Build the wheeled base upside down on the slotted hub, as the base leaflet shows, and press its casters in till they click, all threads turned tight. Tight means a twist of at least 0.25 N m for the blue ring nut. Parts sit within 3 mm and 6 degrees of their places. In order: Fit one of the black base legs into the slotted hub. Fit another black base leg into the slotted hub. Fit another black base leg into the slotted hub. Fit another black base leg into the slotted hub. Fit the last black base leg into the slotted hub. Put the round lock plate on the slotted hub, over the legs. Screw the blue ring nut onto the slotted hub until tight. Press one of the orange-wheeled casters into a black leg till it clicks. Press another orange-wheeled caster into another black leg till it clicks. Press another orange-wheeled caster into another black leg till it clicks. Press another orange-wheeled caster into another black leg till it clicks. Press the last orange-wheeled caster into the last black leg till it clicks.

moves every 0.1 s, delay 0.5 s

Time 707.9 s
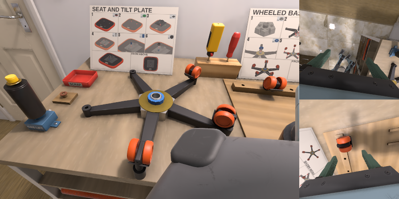C541 R681564347500600507485507401076e638529282 L396526229500600500521500598110e406505160 E448540

hold
R502507503500499499500
R503516505500498499500
R502524505
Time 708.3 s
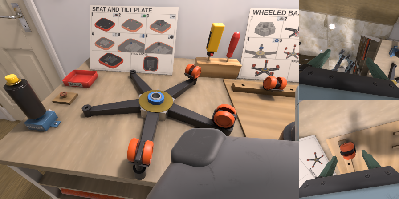C541 R684566348501600508482508402076e638530284 L396526229500600500521500598110e406505160 E448540

R501527503
R501523502
R501517501
R500508501
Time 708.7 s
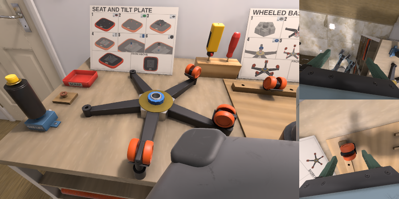C541 R685569349502600508484508402076e638532285 L396526229500600500521500598110e406505160 E448540

hold
R500500500
hold
R500500500500500499460
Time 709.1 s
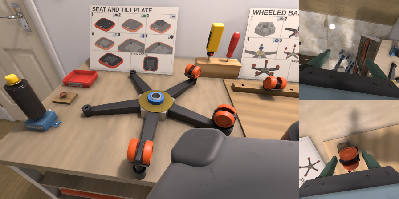C541 R685579350502600508484508402076e639537284 L396526229500600500521500598110e406505160 E448540

R500500500500500500460
R500500499500500500460
R500500500500500500460
R500498500500500500490
R500489500500500500490
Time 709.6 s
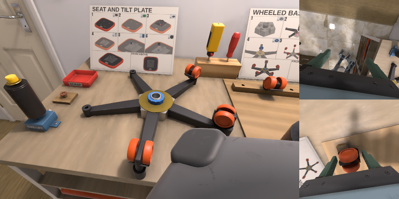C541 R685579350502600508484508402075e639537284 L396526229500600500521500598110e406505160 E448540

R499477500500500500490
R492464500500499500500
R483457501
R468464501500497500500
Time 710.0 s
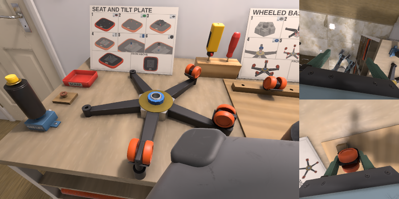C541 R685579350502600508484508402057e639537284 L396526229500600500521500598110e406505160 E448540

R453476501499496500500
R443485502499495500500
R438488503499495501500
R436490504499495501500
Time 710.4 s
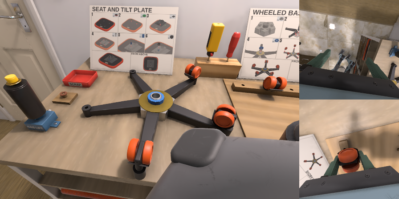C541 R682566350502600508485508401057e638530284 L396526229500600500521500598110e406505160 E448540

R435491505499495501500
R437492506499495501500
R436492507499494501500
R436493508499494501500
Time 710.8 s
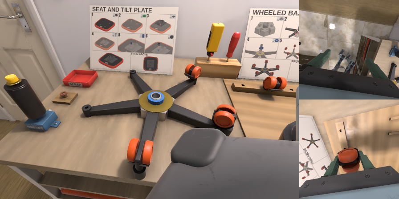C541 R659557351503600507491507401057e639529276 L396526229500600500521500598110e406505160 E448540

R436494509499495501500e494484516
R435497510499495501500e492482521
R435499511499495501500
R436500512499495501500e487482529
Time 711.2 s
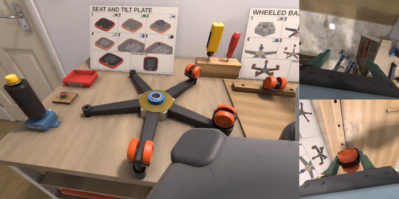C541 R632554353502600506499506400057e638527277 L396526229500600500521500598110e406505160 E448540

R436500513500494501500e483480533
R436499513500494500500e479478535
R435499514500495500500e476483540
R436500515499495501500e474496547
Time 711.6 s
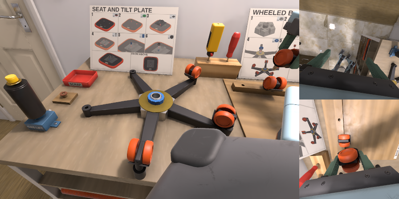C541 R605552356501600505507505400057e635521287 L396526229500600500521500598110e406505160 E448540

R438501517499494501500e472507551
R446501515499495501500e472511546
R456500513500496501500e474513539
R463499511500497500500
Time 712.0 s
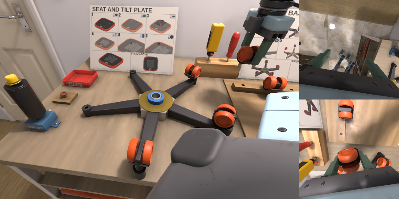C541 R577552361501600504515504401057e627512302 L396526229500600500521500598110e406505160 E448540

R465500510500497500500
R467502510500497500500e476495518
R468502511500497501500e476477508
R469502510500497501500e475468503
